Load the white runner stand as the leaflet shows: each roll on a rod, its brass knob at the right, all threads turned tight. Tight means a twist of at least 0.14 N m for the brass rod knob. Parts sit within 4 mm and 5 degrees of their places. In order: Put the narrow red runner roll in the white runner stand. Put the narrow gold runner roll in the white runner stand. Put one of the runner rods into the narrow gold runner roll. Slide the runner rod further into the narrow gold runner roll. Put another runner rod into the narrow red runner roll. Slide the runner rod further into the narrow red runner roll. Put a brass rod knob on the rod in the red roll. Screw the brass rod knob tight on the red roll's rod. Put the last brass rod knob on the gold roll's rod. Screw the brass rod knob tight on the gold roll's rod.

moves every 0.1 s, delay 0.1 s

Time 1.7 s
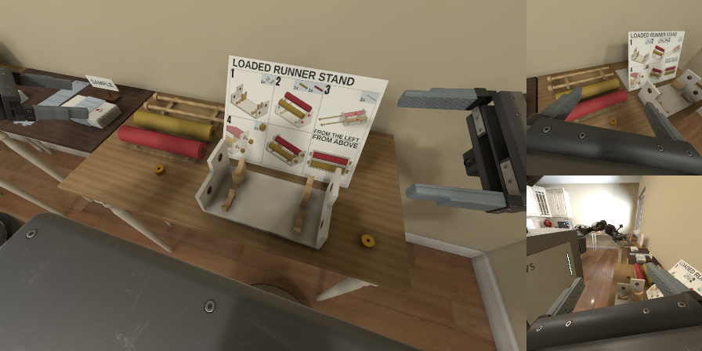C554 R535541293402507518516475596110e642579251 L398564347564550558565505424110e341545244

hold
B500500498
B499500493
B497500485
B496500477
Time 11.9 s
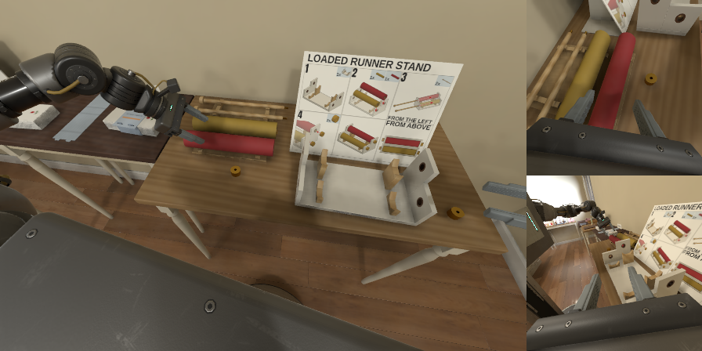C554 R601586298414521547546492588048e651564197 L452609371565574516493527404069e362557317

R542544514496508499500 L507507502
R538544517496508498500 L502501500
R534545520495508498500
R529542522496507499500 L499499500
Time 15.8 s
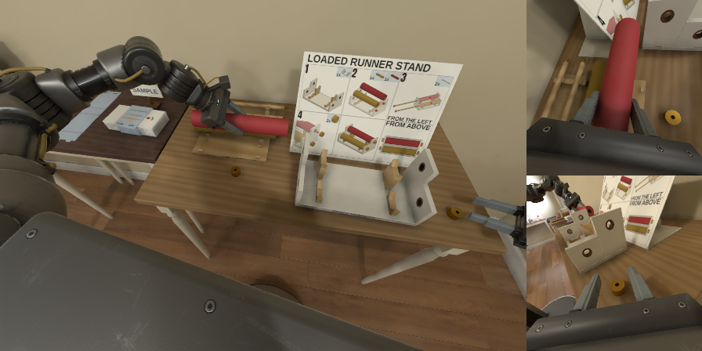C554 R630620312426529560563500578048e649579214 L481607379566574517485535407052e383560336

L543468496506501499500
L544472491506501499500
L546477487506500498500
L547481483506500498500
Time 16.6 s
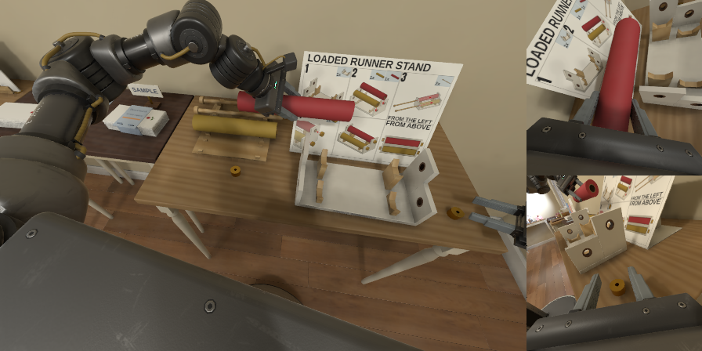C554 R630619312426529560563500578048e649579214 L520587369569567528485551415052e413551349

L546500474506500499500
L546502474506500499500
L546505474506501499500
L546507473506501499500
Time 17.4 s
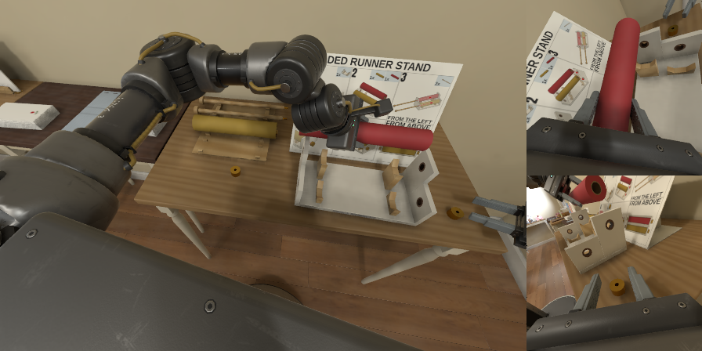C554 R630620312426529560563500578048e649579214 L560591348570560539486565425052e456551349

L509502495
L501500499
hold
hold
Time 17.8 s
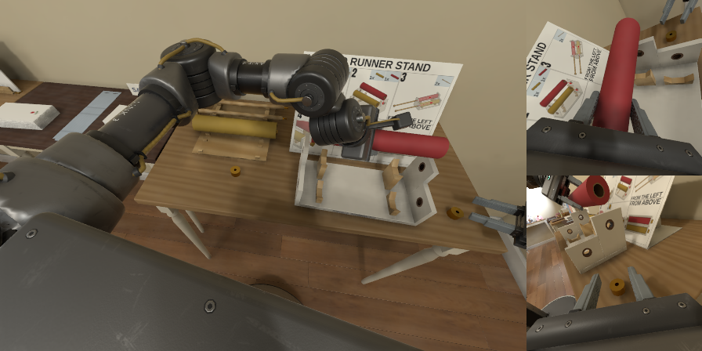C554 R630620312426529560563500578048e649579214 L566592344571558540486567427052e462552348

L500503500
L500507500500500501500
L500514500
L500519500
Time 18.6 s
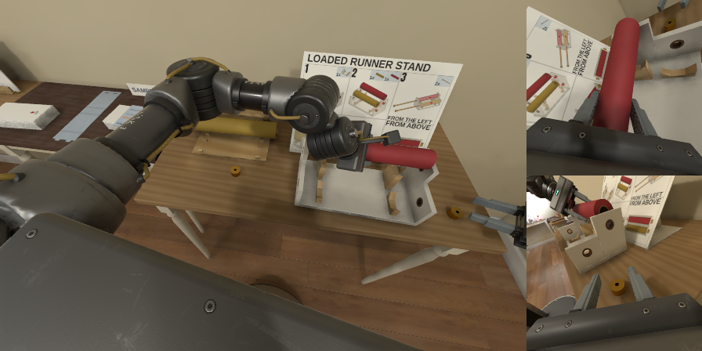C554 R630620312426529560563500578048e649579214 L566604344570559540485567427052e462560347

L499512500
L499506500
L499503500
hold
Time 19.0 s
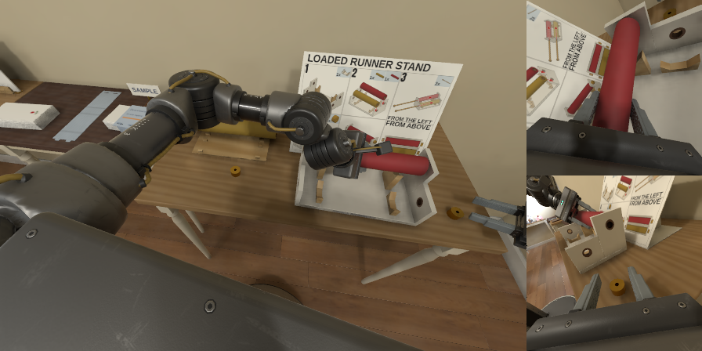C554 R630620312426529560563500578048e649579214 L566610344570559540485567427052e460565347

hold
L500499499500500500517
hold
L500499500
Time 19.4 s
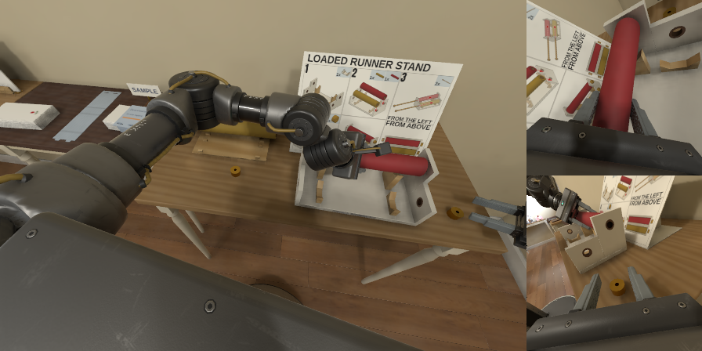C554 R630620312426529560563500578048e649579214 L566610344570559540485567427053e460565347

hold
hold
hold
hold
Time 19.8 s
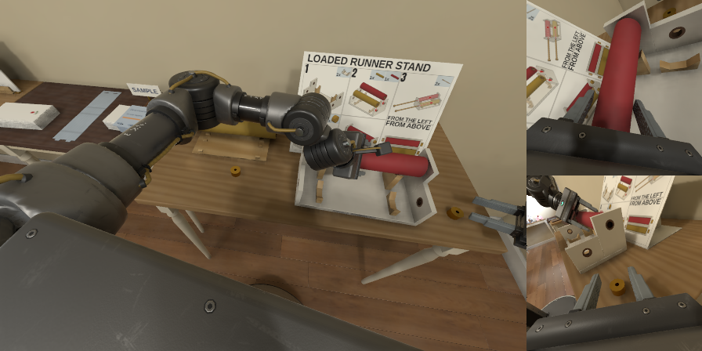C554 R630620312426529560563500578048e649579214 L566610344570559540485567427069e460565347

hold
L497495495
L493488490
L487478483
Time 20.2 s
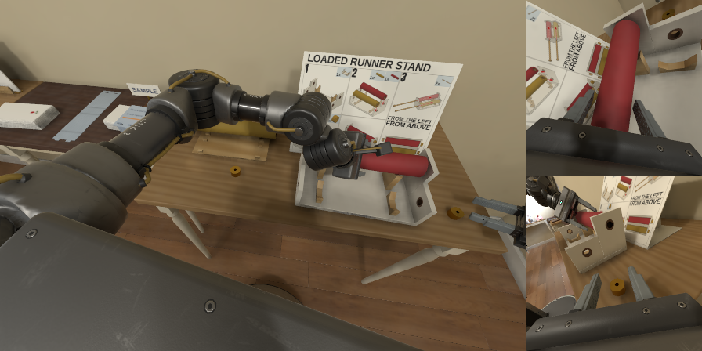C554 R630620312426529560563500578048e649579214 L565608343570559540486567427069e460565347

L481471479
L472468483498500500500
L465469491496500501500e482461505
L457470501495500501500e465452507
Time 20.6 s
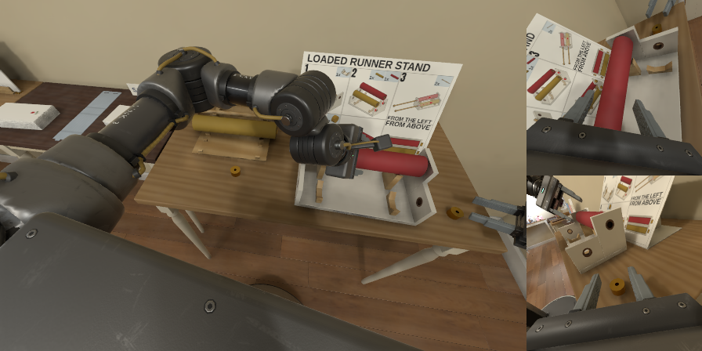C554 R630620312426529560563500578048e649579214 L558598336571559539486566427069e459555349

L451472508494500501500e452458506
L448478514493500502500
L448485519493500502500
L448492525494499501500
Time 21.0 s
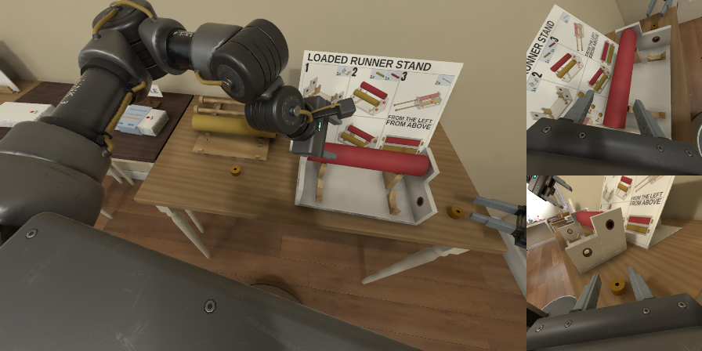C554 R630619312426529560563500578048e649579214 L535585340569564534485559421069e440539351

L449498529494499501500
L451504532493500501500
L452508534493500501500
L454512535494500501500e445516482
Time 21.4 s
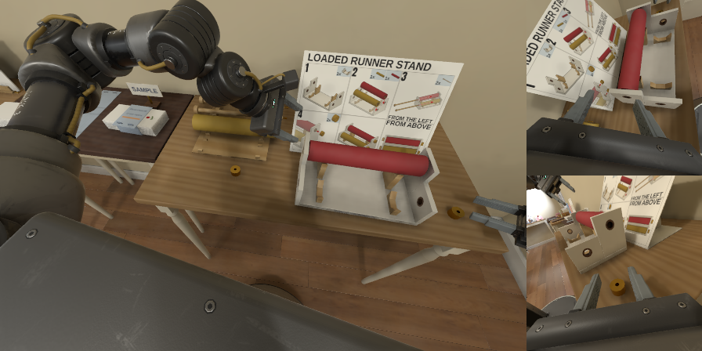C554 R630619312426529560563500578048e649579214 L514585353568568528485551415069e411543349

L456515535494499501500e453511481
L457518535494499501500e462512482
L458521535494499501500
L459522535495499501500
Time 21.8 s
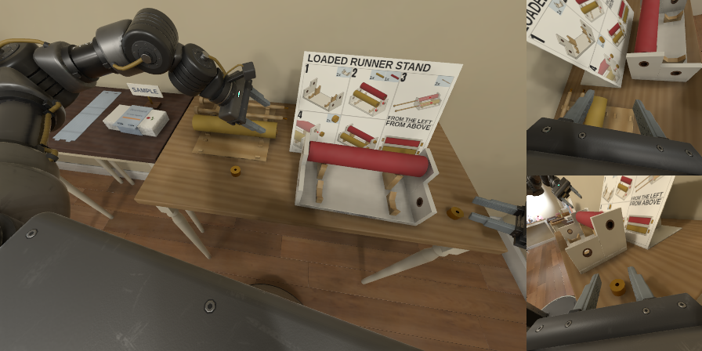C554 R630620312426529560563500578048e649579214 L494593368567571522485542411069e390550341

L458524535495499501500
L458524534494499501500
L459525532494499501500
L459525530495499502500
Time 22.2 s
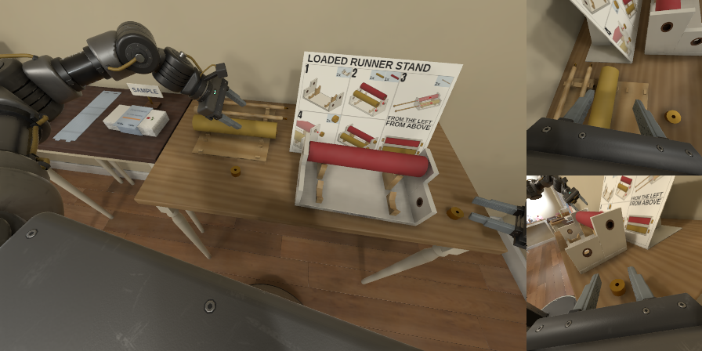C554 R630620312426529560563500578048e649579214 L476603383566573517485534407069e381555335

L461525526495499502500
L469518520
L479512513498499501500
L490506506
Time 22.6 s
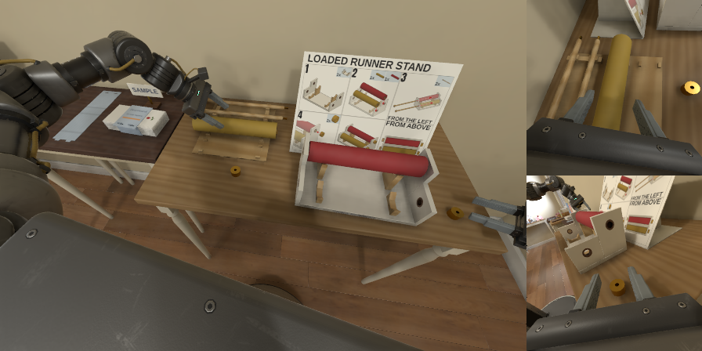C554 R630620312426529560563500578048e649579214 L461612393565575513485529405069e379557333

hold
hold
hold
L504504501
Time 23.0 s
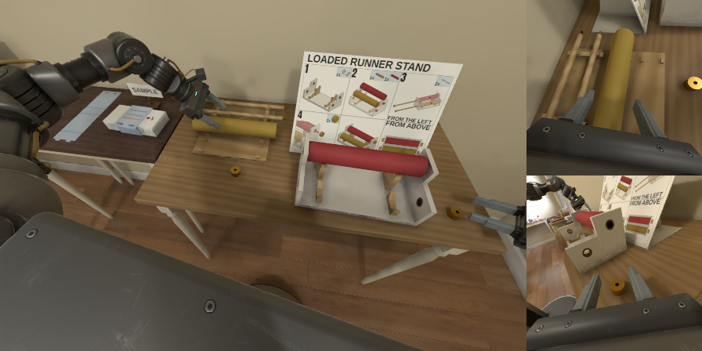C554 R630620312426529560563500578048e649579214 L460613394564576512486528405069e379557334

L509510502
L514515502
L516518502
L516517503
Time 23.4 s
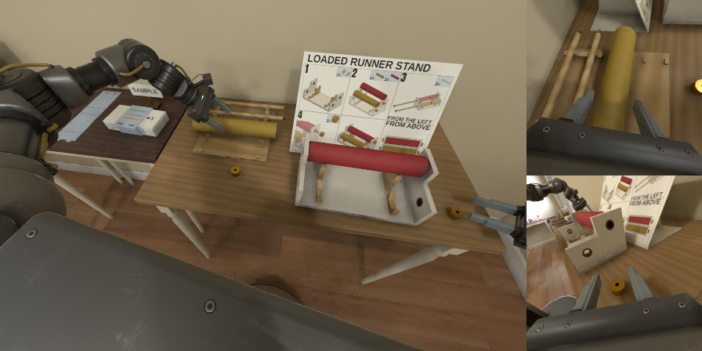C554 R630620312426529560563500578048e649579214 L464618394564576512486528405069e382559335

L514517502
L512514502500499500500
L510512502
L507508502
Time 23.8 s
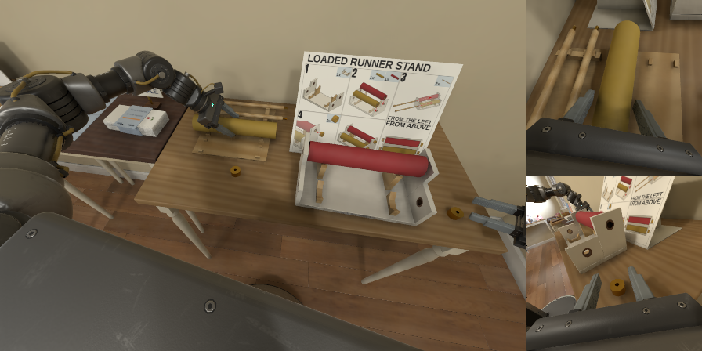C554 R630620312426529560563500578048e649579214 L470625395564576513486527405069e387563338

L505505501
hold
hold
L499500500500500500478
hold
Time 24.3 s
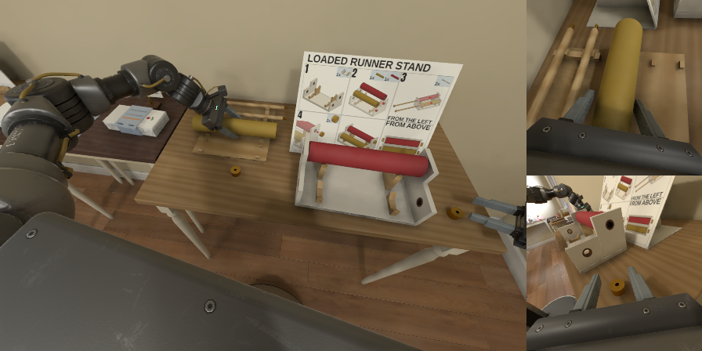C554 R630620312426529560563500578048e649579214 L472627396564576513486527405069e389565339

hold
hold
hold
hold
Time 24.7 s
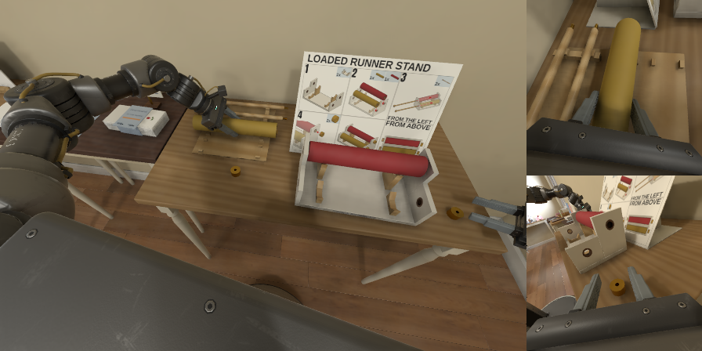C554 R630620312426529560563500578048e649579214 L472627396564576513486527405053e389565339

L500490499
L501478498500500500494
L505465492
L509459483499501500500
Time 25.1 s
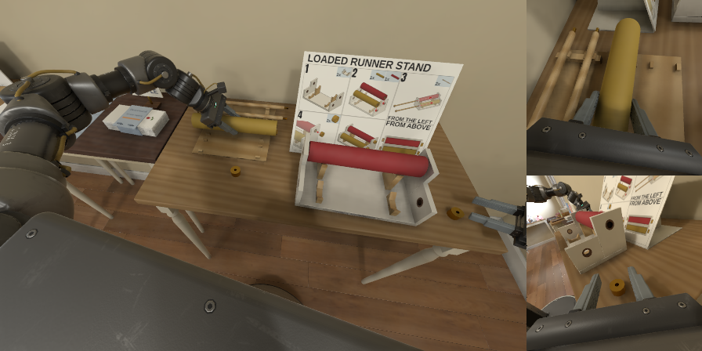C554 R630620312426529560563500578048e649579214 L472623395564576513487527405053e388563338

L513456476498501500500
L517458472498501500500e497479499
L522461470498501500500
L526464469498501500500
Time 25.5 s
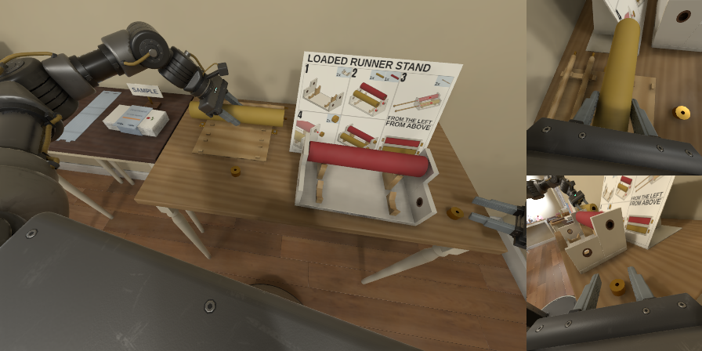C554 R630620312426529560563500578048e649579214 L477605386564576511486526404052e386555338

L531469468498501500500
L535474468498501500500
L538479467498501500500
L540482467498501500500
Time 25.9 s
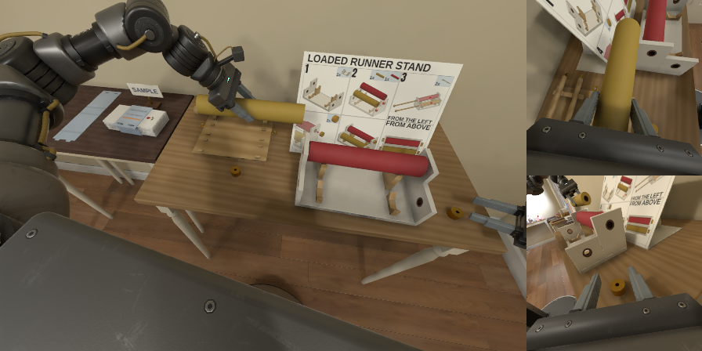C554 R630619312426529560563500578048e649579214 L490592373564577509485523404052e391548341

L542487468
L543490469499501500500
L544494468498501500500
L544497469498501500500e541493511
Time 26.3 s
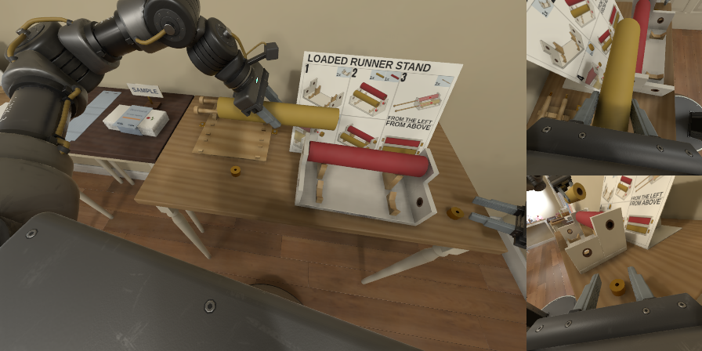C554 R630619312426529560563500578048e649579214 L508586359563577506484521404052e405545347

L544500469498501500500e543494509
L544502469e545496507
L544504469499501500500e547499505
L544504470498501500500e548498502
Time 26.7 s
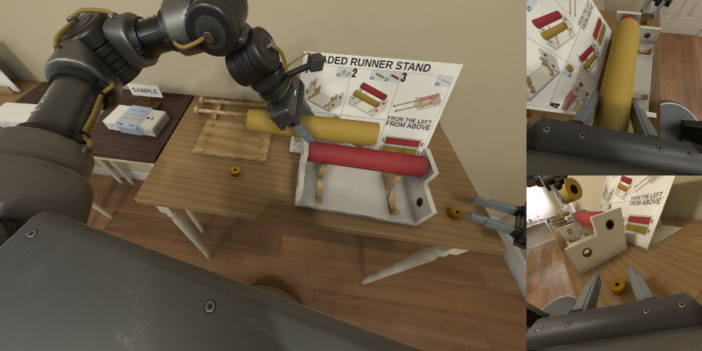C554 R630620312426529560563500578048e649579214 L525586347563578504483518403052e425542351

L544506470498501500500
L544507470499501500500
L543509470499501500500
L540509472498501500500
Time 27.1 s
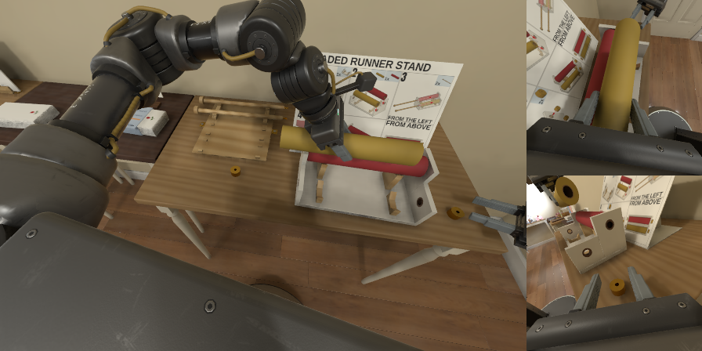C554 R630619312426529560563500578048e649579214 L547589332563578501482516403052e447542351

L531507478
L520504485
L509502492
hold
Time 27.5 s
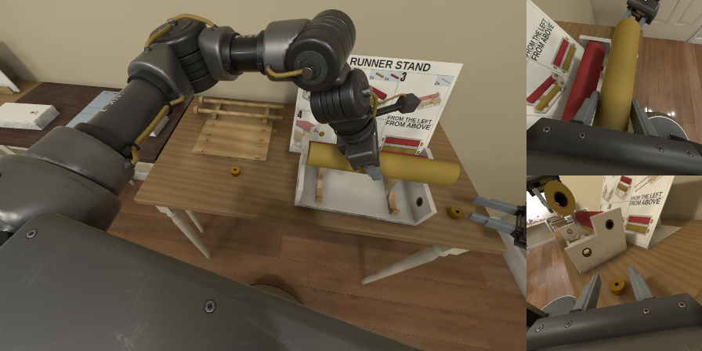C554 R630620312426529560563500578048e649579214 L560592323562578499481514403052e462543348

hold
hold
L500502500
L500506500
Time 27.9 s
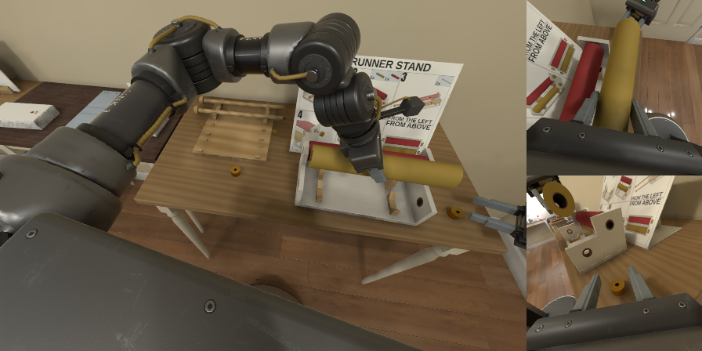C554 R630619312426529560563500578048e649579214 L562592322563578499481514403052e463544347

L500515501499499500500
L500523501
L500530500
L499534500
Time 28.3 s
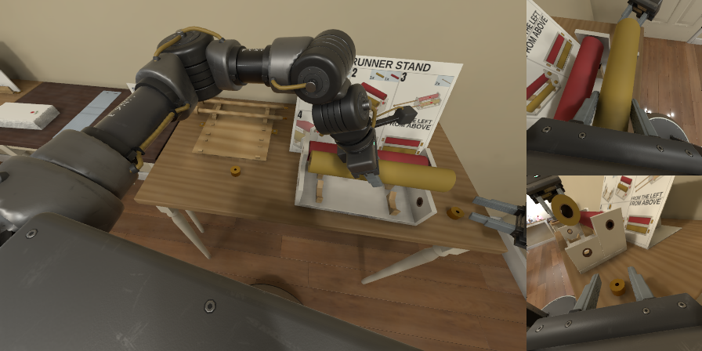C554 R630619312426529560563500578048e649579214 L562599322562578499482513403052e463549348

L499535500
L499535500
L499529500
L499522500
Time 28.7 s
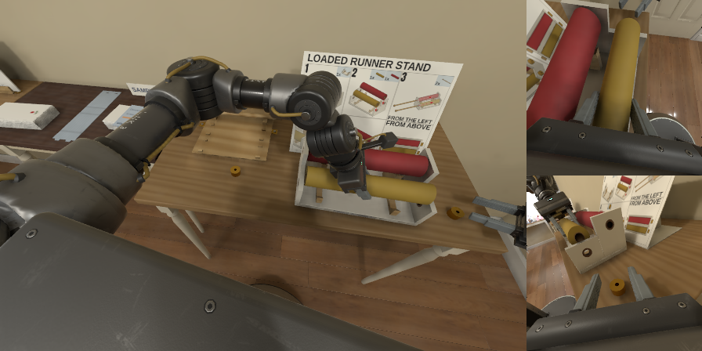C554 R630619312426529560563500578048e649579214 L562614322562578499481513403052e462560347

L500514499
L500508499
hold
hold
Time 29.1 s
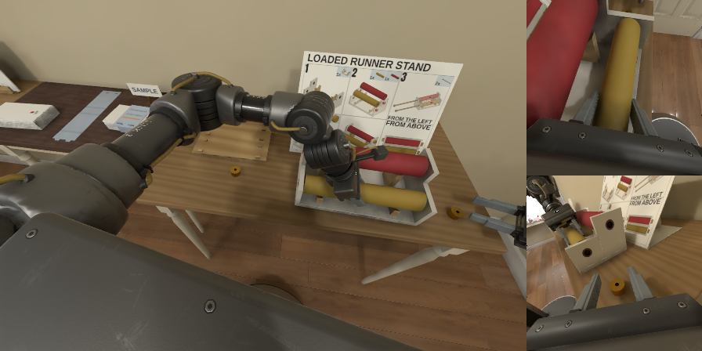C554 R630619312426529560563500578048e649579214 L562621322562578499482513403052e462566347

L499500500500500500517
hold
hold
hold
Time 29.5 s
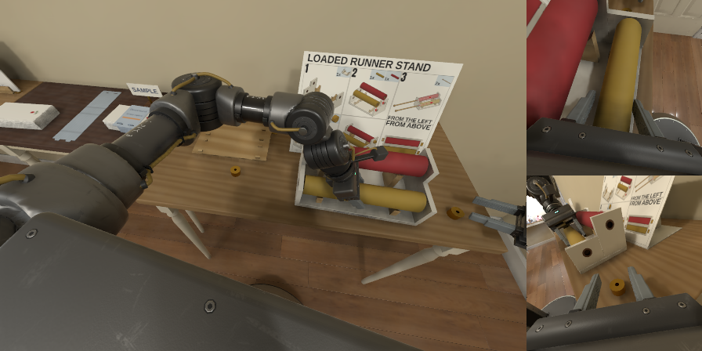C554 R630619312426529560563500578048e649579214 L562621322562578499482513403069e462566347

hold
hold
hold
L498492499
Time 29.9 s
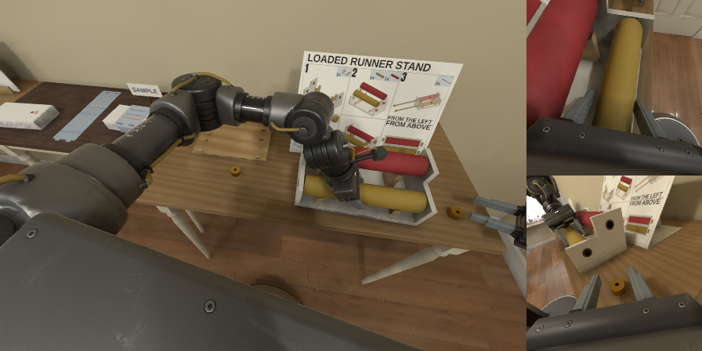C554 R630619312426529560563500578048e649579214 L562621322562578499482513403069e461566347

L495482499
L490470498
L485462498500500500460
L477459500501500499460
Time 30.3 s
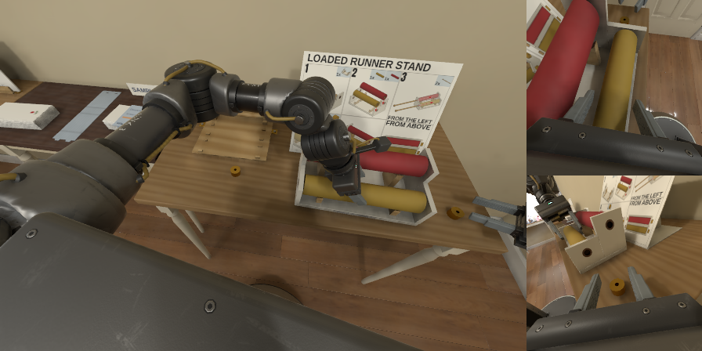C554 R630619312426529560563500578048e649579214 L560614322563578499482513403069e460561348

L468461504501500499462
L459465508
L454469513500500499500
L452476520501500498500
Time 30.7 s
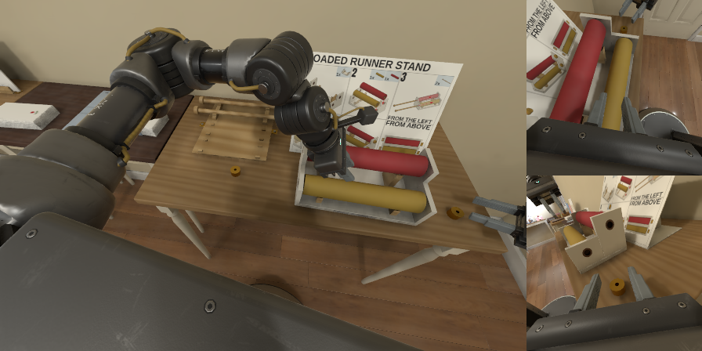C554 R630619312426529560563500578048e649579214 L547597323563577500482515403027e448549351

L452484527e440492500
L453491533501500499500e439497496
L455496537
L457502540500500498500
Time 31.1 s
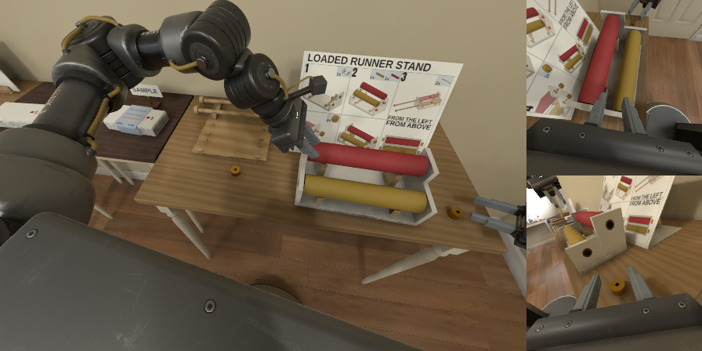C554 R630619312426529560563500578048e649579214 L524589336566576502483517403027e423545351

L459506542501500498500
L460510543501500498500
L462512543
L462514544501500499500
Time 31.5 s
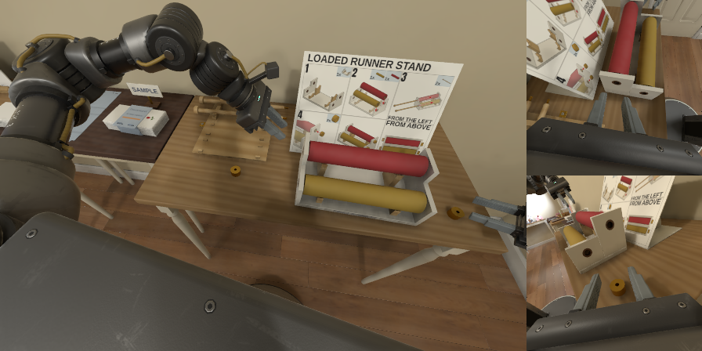C554 R630619312426529560563500578048e649579214 L506592354568574502483518403027e401550346

L463515545501500498500
L463517544501500498500
L463517543
L463518543502499499500
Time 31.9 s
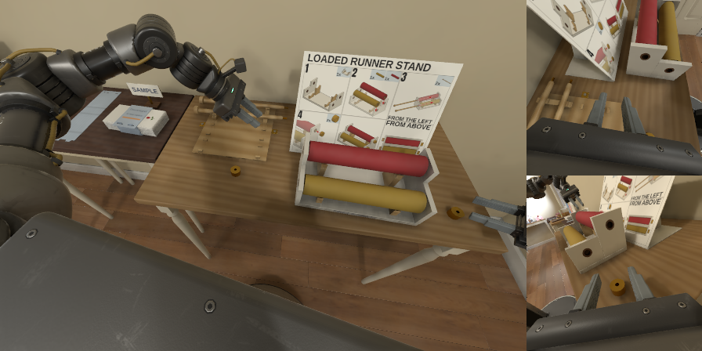C554 R630619312426529560563500578048e649579214 L490599373569572502483520403027e390555340

L463519542502499498500
L463519542
L462518542501499498500
L463519542
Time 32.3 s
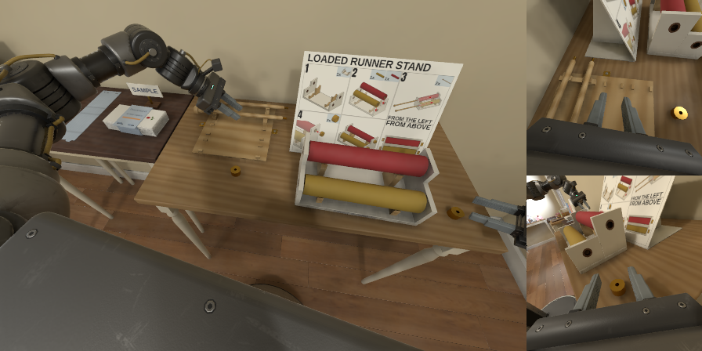C554 R630619312426529560563500578048e649579214 L474607392571570504484522404027e386557338

L463519541501500499500
L463519541501500499500
L464519538501499499500e530492515
L472514530501499499500e528492513
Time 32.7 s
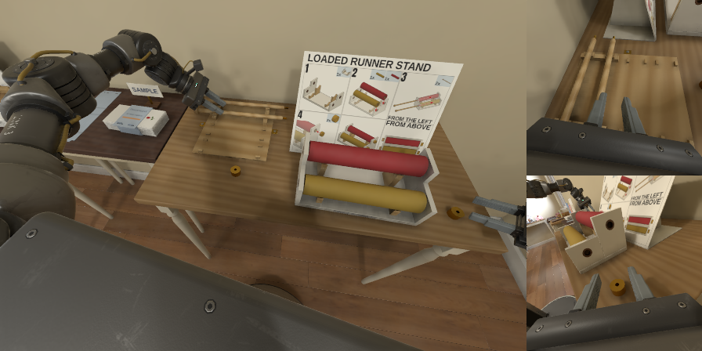C554 R630619312426529560563500578048e649579214 L459615407573568505485523404027e394557342

L481508520e523496509
L491504510501500500500e511499505
Le503500501
hold
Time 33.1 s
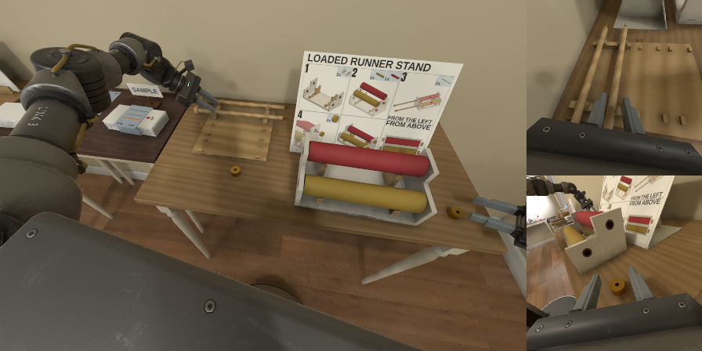C554 R630619312426529560563500578048e649579214 L450619417574567506485524404027e403555346

hold
L505505500
L510510501e502505500
R501500499 L515513501e503506501
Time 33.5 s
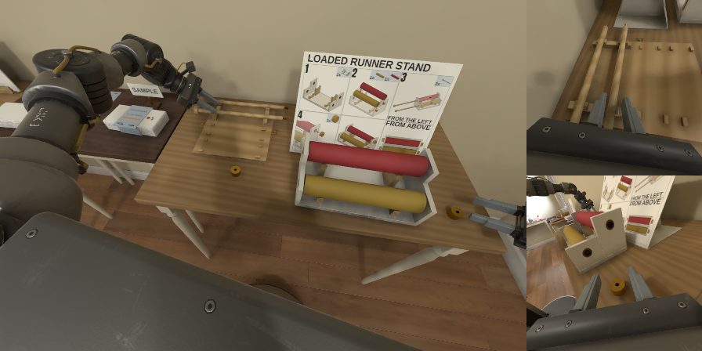C554 R630619312426529560563500578048e649579214 L451620417574567506486525404027e403555346

R500499500 L515514501e504507501
L514513501e505507501
R500500500 L511511500e505507502
R500500500 L508507501
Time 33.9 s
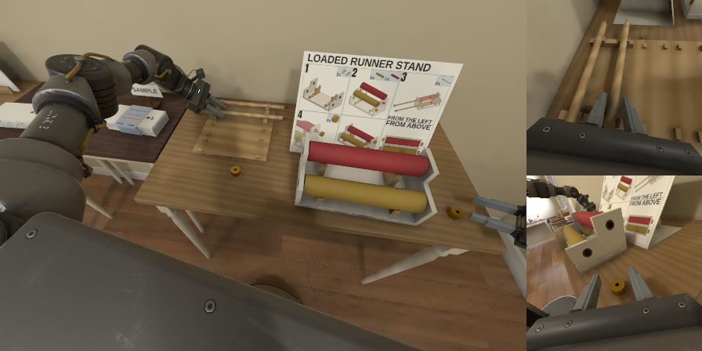C554 R630619312426529560563500578048e649579214 L457626417574567506485524404027e405558347

L505504501
hold
L500501500
L499500499500500501473
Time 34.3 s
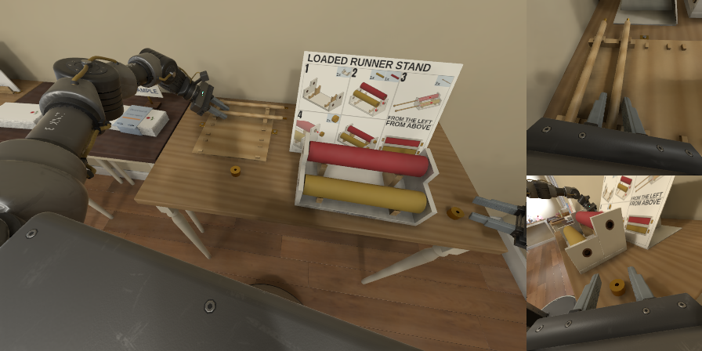C554 R630619312426529560563500578048e649579214 L459628418574567506485525404027e407560347

hold
L500500500
hold
hold
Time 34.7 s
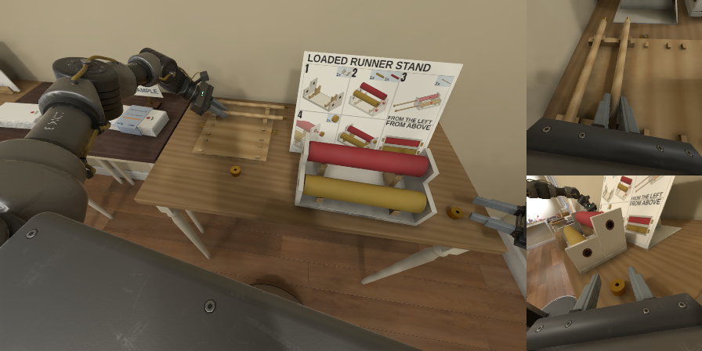C554 R630619312426529560563500578048e649579214 L459628418573568506485524404015e407559347

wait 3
L500491500
L499482497499500500500
L494478486
L487480473498500500500
